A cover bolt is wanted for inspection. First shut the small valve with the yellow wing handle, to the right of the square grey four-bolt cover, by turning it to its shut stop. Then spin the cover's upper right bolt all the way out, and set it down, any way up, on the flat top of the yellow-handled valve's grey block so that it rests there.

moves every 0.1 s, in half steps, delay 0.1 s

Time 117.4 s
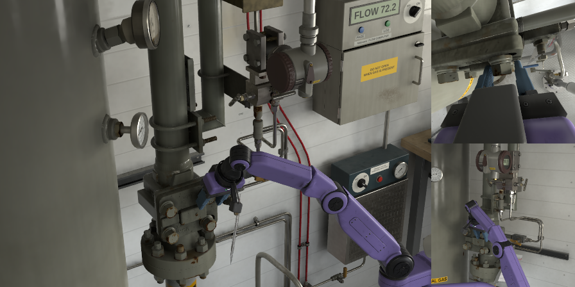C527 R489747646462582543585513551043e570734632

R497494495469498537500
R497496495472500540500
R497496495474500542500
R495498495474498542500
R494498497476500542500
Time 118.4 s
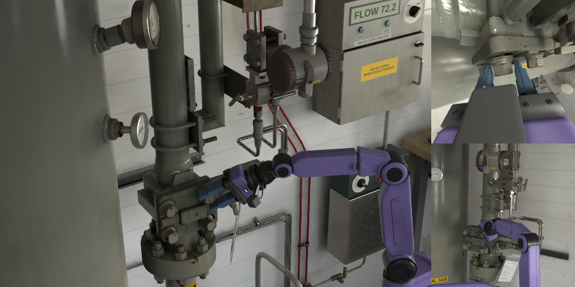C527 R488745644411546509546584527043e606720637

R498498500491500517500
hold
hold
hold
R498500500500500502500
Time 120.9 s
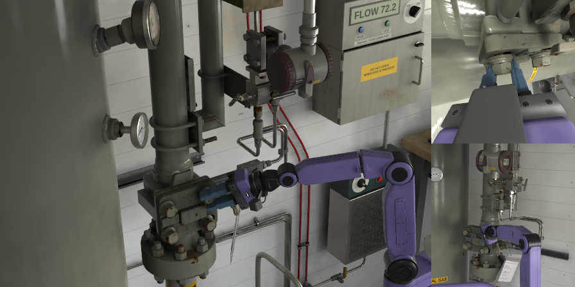C527 R487745644407536507536590522031e607720636

R481520494504498491500
R481520494504498489500
R481522494504498489500
R481522494504498489500
R481522494504498489500
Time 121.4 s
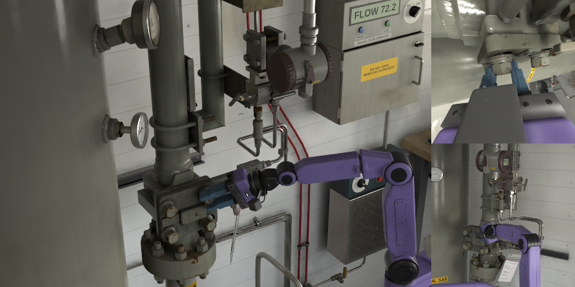C527 R487745644408539508539589524031e606720635

R481522494504498489500
R483522495504498489500
R483522495504498489500
R483522495504498489500
R483522495504498489500
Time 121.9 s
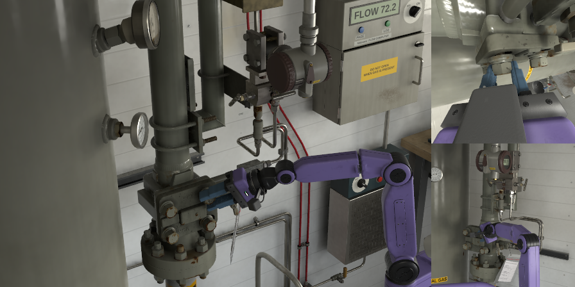C527 R487745644409541509542587526031e606720635

R483522495504498489500
R483522495504498489500
R483522495504498489500
R483522495504498487500
hold
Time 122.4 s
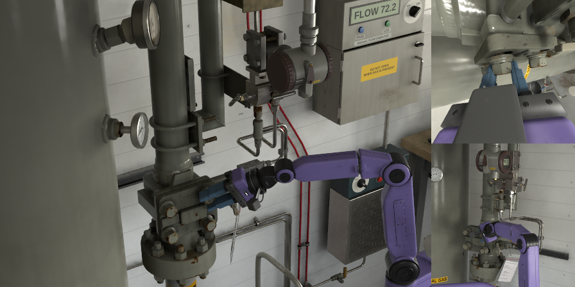C527 R487745644411544510545585527031e605720635

R485522495504498487500
hold
R485522495504498487500
R485524495504498487500
R485524495504498487500
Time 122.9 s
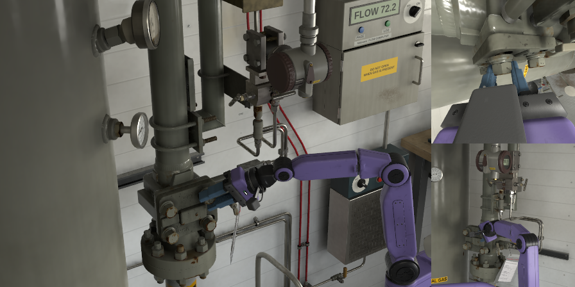C527 R487746644412546511547583529031e605720635

R485524495504498487500
R485524495504498487500
R487524496505498485500
R487524496505498485500
R487524496505498485500
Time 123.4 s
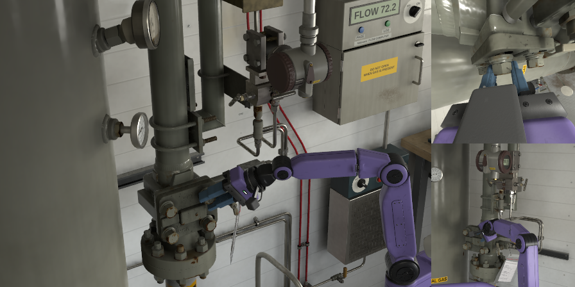C527 R487746644414549512550581530031e604720635

hold
R487524496504498487500
R487524496505498485500
R487524496505498485500
R487524496504498487500
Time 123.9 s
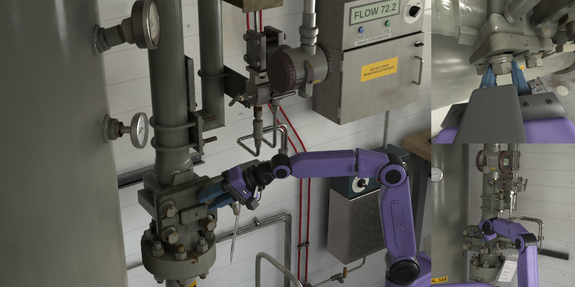C527 R487746644415552513553579532031e603720635

R489524496504498487500
R488524498505498485500
R488522498505498485500
R490520498505498485500
R492520499505498485500
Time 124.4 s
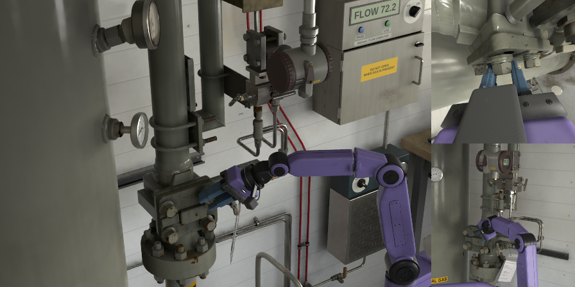C527 R488746644418556514557575535031e601721635

R494516501508498481500
R496512501508498479500
hold
hold
hold
